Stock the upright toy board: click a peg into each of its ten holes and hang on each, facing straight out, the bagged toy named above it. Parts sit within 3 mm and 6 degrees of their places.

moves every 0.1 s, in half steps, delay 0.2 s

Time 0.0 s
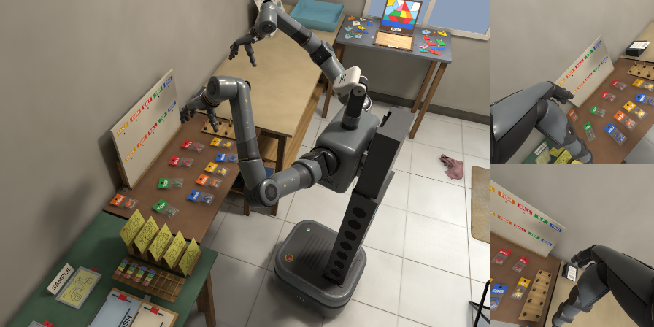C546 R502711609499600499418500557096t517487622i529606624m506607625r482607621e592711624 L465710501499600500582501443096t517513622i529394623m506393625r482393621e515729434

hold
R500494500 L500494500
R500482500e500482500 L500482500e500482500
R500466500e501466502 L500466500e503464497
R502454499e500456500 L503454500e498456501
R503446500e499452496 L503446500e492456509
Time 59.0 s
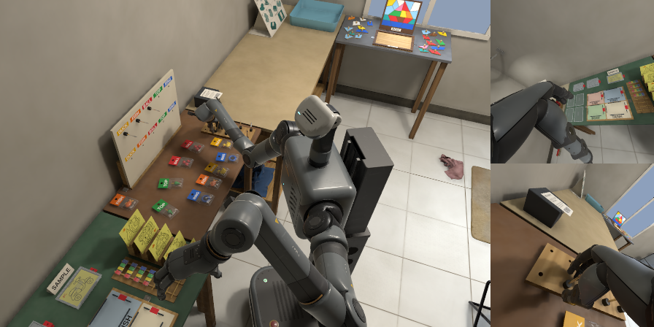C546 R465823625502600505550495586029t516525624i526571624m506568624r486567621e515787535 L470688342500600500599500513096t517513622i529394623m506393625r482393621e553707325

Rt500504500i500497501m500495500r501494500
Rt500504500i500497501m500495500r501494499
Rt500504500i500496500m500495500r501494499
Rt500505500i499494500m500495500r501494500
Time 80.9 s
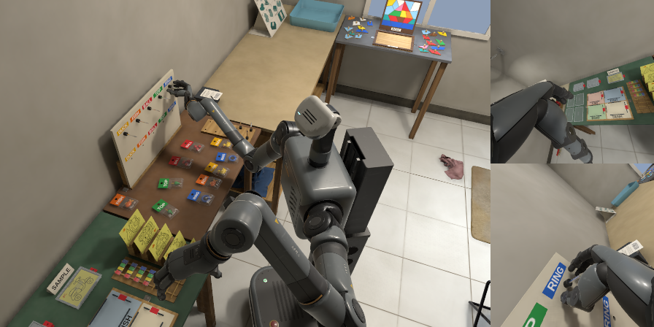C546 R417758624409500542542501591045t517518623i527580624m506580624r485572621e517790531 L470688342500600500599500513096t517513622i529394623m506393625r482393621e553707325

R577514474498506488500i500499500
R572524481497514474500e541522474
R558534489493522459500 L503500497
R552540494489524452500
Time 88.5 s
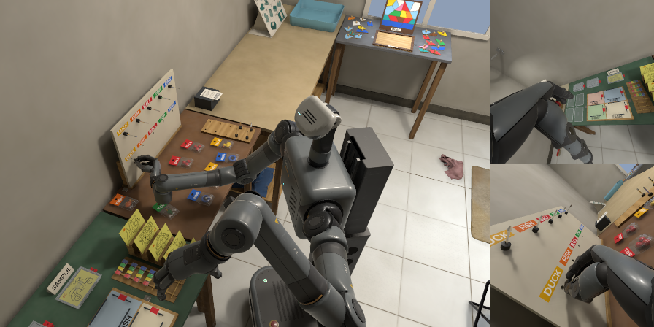C546 R386795535409499542542501591007t517536623i525560624m506559624r487554621e503787512 L470688342500600499599501513096t517513622i529394623m506393625r482393621e553707325

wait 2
R494500502
R488500504
R487500506
R489498506
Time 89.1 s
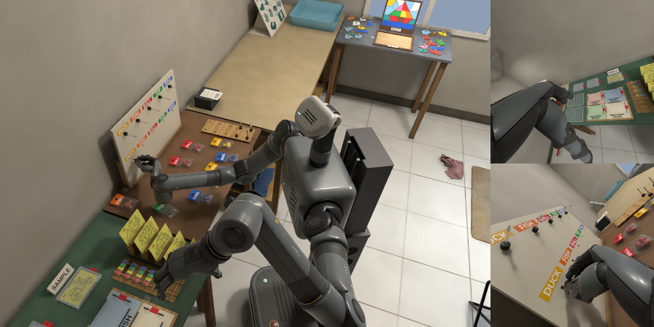C546 R385795535409500542542501591007t517536623i525560624m506559624r487554621e503787512 L471688341500600499599501513096t517513622i529394623m506393625r482393621e553707325

R494496502500498500500
R498494501
R499498498
R497502497
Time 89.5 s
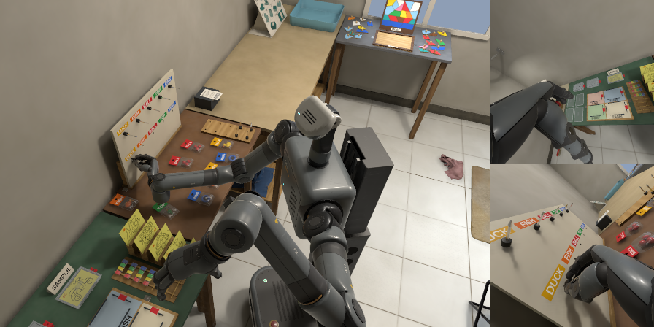C546 R383795536409500541541501591007t517536623i525560624m506559624r487554621e501785512 L470688341500600500599500513096t517513622i529394623m506393625r482393621e553707325

R497504497
R497504500
R500504503
R499504506
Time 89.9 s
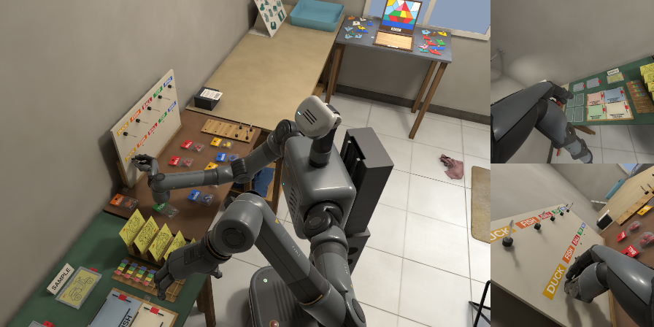C546 R383795535409500541541501591007t517536623i525560624m506559624r487554621e501785511 L470688341500600500599501513096t517513622i529394623m506393625r482393621e553707325

R501502507
R501498507
R499496506
R498496504
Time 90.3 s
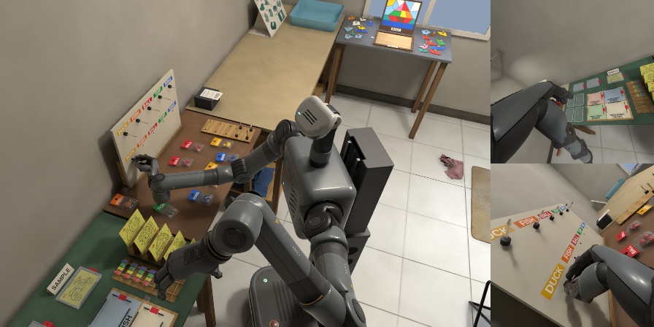C546 R383795536409500541541501591007t517536623i525560624m506559624r487554621e501785511 L471688341500600500599501513096t517513622i529394623m506393625r482393621e553707325

R497496500
R496496498
R493500501
R493502503
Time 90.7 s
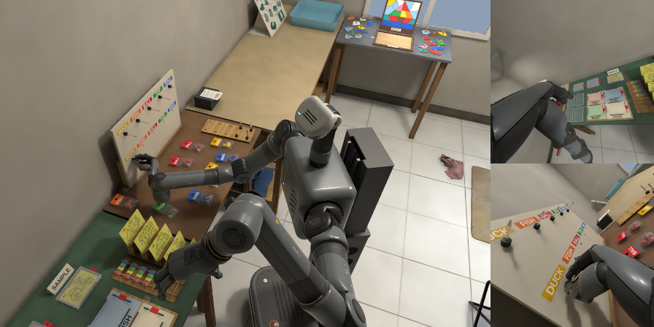C546 R383795536409500541541501591007t516536623i525560624m506559624r487554621e501785512 L471688341500600500599501513096t517513622i529394623m506393625r482393621e553707325

R494502502
hold
hold
R490500503t503519493i499488496m500493498
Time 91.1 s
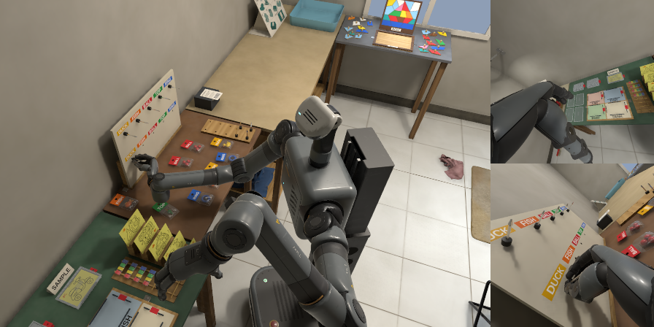C546 R382795536409500541541501591007t516536623i525560624m506559624r487554621e500785511 L471688341499600500599501513096t517513622i529394623m506393625r482393621e553707325

R485500504t505530486i498481492m500490496
R481498508t505531485
R479500509
R476500512m500489495
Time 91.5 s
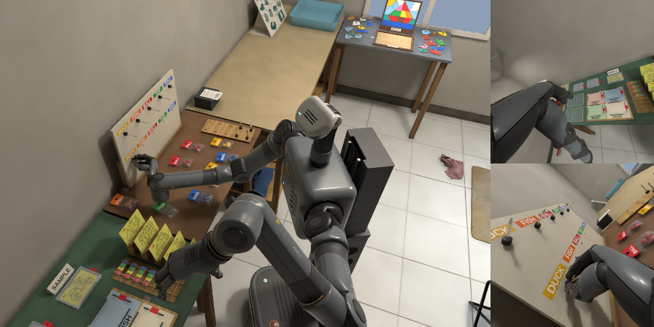C546 R382795536409500541541501591005t516537623i525559624m506559624r487554621e499784511 L471688341499600500599501513096t517513622i529394623m506393625r482393621e553707325

R472500513t505531485m500490496
hold
R479500512
hold
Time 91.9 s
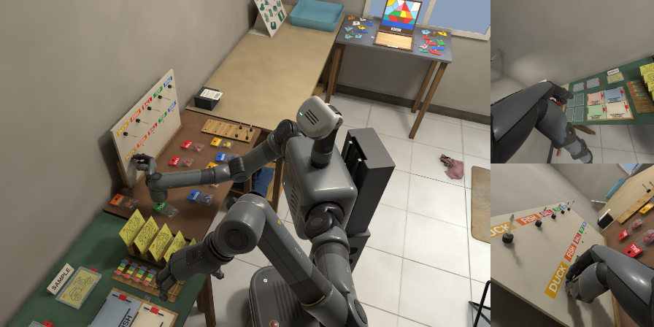C546 R380795537409500542542501591005t515538622i525559624m506560624r487554621e497782510 L472688341499600500599501513096t517513622i529394623m506393625r482393621e553707325

hold
hold
R489500509t503516494i499491497m500495498
R497500505t501500500i500499500m500499500
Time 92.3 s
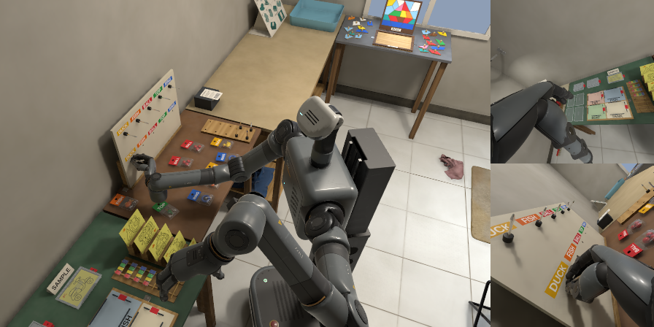C546 R380795537409500542542501591005t515538622i525559624m506560624r487554621e497782510 L472688341499600500599501513096t517513622i529394623m506393625r482393621e553707325

R500500503t500499500i500501500m500501500r500501500
R500500500t500499500i500502500m500502500r500502500
R500500500t500500499i500503500m500503500r500503500
R503500500t500499499i500503500m500503500r500504500
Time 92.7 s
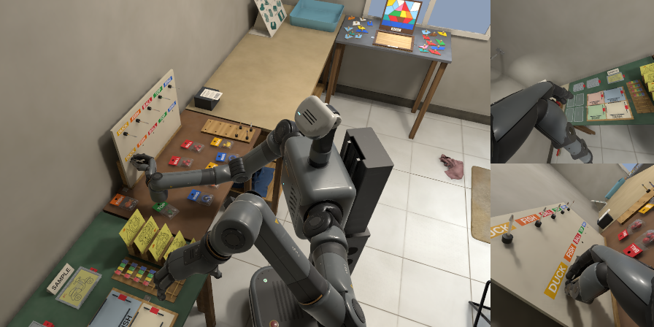C546 R380795537409500541541501591009t515535623i525560624m506560624r487555621e499784511 L470688341500600500599500513096t517513622i529394623m506393625r482393621e553707325

Rt501490500i501510500m500510500r499513500
R504500499t501482500i501514500m500514500r498518500
R507500497t502481501i501514501m500513501r499514500
R515500493t501489500i501508500r499511500
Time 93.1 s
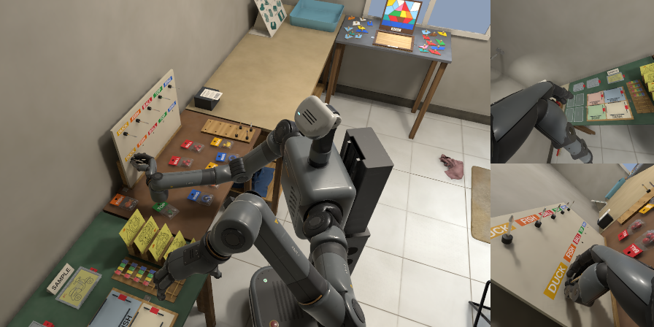C546 R381795537409500541541501591021t516530623i525566624m506567624r486563621e499784511 L470688341500600500599500513096t517513622i529394623m506393625r482393621e553707325

R531500488i500503500
R549500484500502500500e543528512
R569500490501506494500
R587500506499510486500
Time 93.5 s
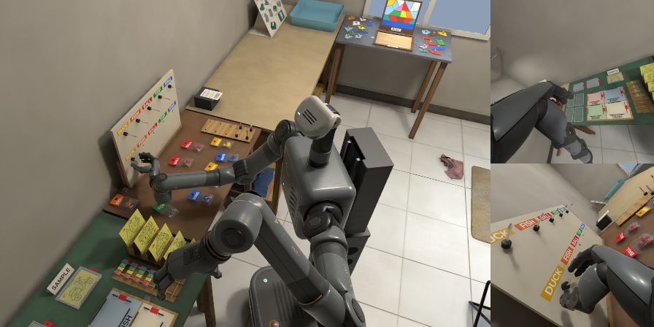C546 R386795535409500541541501591045t517516623i526577624m506578625r485577621e503787511 L470688341500600500599500513096t517513622i529394623m506393625r482393621e553707325

R594502537496520473500t500501501
R592500570495528463500e553522521
R590500586493530457500e545514528
R590502592489528455500e541510526
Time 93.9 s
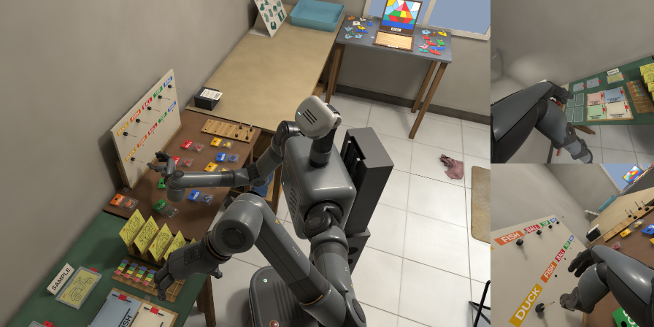C546 R405795539415514551551496586045t517516623i526577624m506578625r485578621e517795514 L471688341500600500599500513096t517513622i529394623m506393625r482393621e553707325

R593502592486526454500e540508524
R591502591485524456500e534504526
R591502591480520457500
R590502592477516459500e533506512
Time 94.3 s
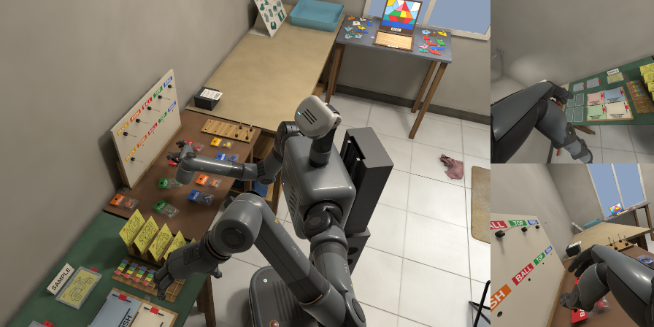C546 R426797559436545563563483576044t517517624i526577624m506578625r485578621e527797520 L470688342500600500599500513096t517513622i529394623m506393625r482393621e553707325

R590502592477514462500e530506502
R591502594477512462500e524504501
R590504592474508465500e518502501
R590504592471504467500e516500513
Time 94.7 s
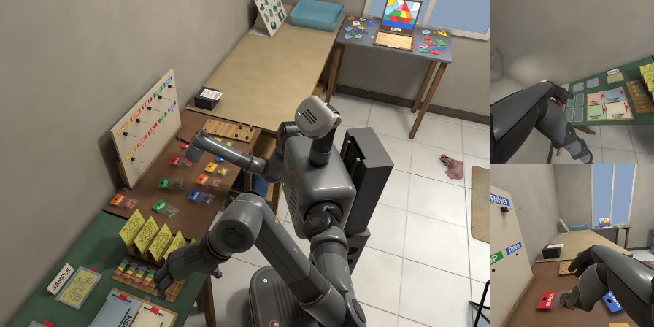C546 R446798579461571558565476572044t517517624i526577624m506578625r485578621e534798523 L470688341500600500599500513096t517513622i529394623m506393625r482393621e553707325

R591504594470502470500e510500512
R592504595470500473500e502498512
R592504595470498475500e492496509
R592504595471496477500e477494503
